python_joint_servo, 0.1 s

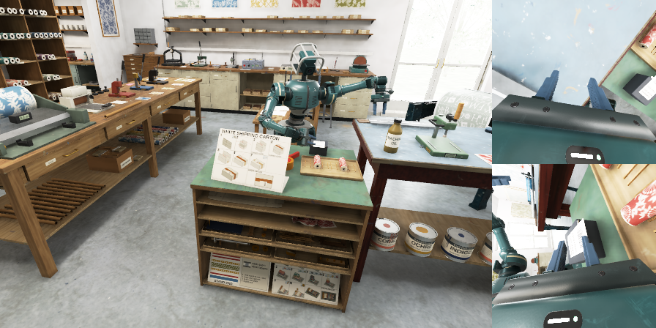R joints 61 28 -55 58 -55 84 -20, 541 -81 123, -23 89 -39, 49 -24 -83, 30. L joints 133 63 -119 92 -78 87 26, 496 385 286, 26 1 -97, 0 -100 -1, 56. Torso joints 374. Base. Camera 2169 -810 786, -89 15 -44, 16 99 1
right.servo_j([1.067, 0.489, -0.963, 1.010, -0.968, 1.471, -0.348])
right.gripper.move(0.030)
left.servo_j([2.324, 1.101, -2.069, 1.613, -1.361, 1.515, 0.451])
left.gripper.move(0.056)
torso.move(0.374)
base.move(0.000, 0.000, 0.000)

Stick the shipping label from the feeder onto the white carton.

right.servo_j([1.028, 0.460, -0.977, 0.988, -0.992, 1.427, -0.386])
